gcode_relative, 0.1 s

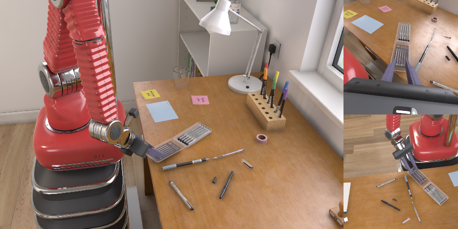R 189 292 779, -39 57 -72, 83 55 -1, 35. Camera 1127 160 1589, -81 16 -56, 19 98 1

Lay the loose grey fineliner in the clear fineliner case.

G4 P0
